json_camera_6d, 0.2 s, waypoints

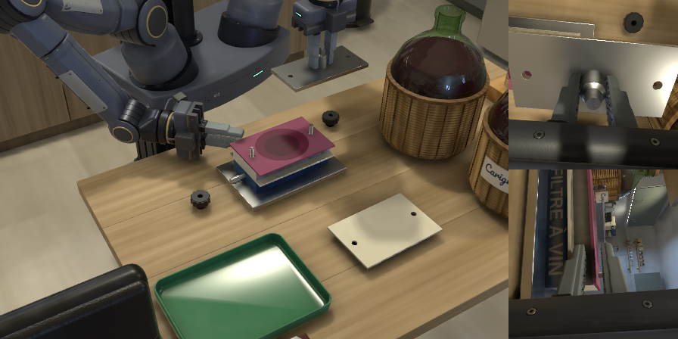R -33 -61 1251, 97 16 -16, 1 -76 -66, 15. L 126 -209 1215, 0 76 65, 85 -34 40, 24. Camera 835, 0 -76 -65
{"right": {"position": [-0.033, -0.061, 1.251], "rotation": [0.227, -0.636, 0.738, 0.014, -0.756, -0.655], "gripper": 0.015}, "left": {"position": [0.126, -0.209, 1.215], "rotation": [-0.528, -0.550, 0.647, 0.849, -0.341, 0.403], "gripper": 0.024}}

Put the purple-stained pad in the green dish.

{"right": {"position": [-0.028, -0.061, 1.250], "rotation": [0.227, -0.636, 0.738, 0.015, -0.755, -0.655], "gripper": 0.015}, "left": {"position": [0.126, -0.212, 1.214], "rotation": [-0.528, -0.550, 0.647, 0.849, -0.341, 0.403], "gripper": 0.000}}
